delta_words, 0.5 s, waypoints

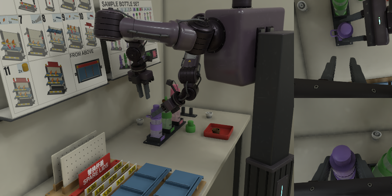R 32 484 1400, -73 58 37, 45 0 89, 49. L -22 379 1340, 15 97 18, 77 0 -64, 28. Base. Camera 632, -1 28 96, 100 3 0

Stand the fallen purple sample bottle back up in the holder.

R down 2 open 17 L right 0 B500500500
